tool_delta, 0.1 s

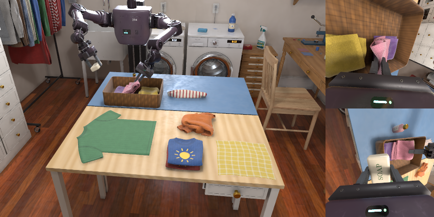R -431 675 1656, 46 88 -5, 88 -47 -8, 56. L -165 767 1628, -56 83 6, -82 -56 8, 9. Base. Camera 870, 0 51 86, 100 0 0

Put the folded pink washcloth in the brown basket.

R500500500500500500495 L500489498509500500498 B500500500
